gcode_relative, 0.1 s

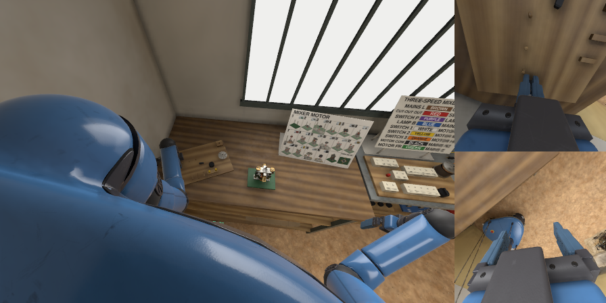R 452 -441 202, 0 0 -100, 0 -100 0, 94. L 341 516 23, 0 0 -100, -69 -73 0, 7. Base. Head 30 58. Camera 90 35 921, 46 27 -85, 50 -87 0

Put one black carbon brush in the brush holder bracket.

T2 G91 G1 X-0.4 Y-0.2 Z7.6 A0.0 B0.0 C0.0 S0.0
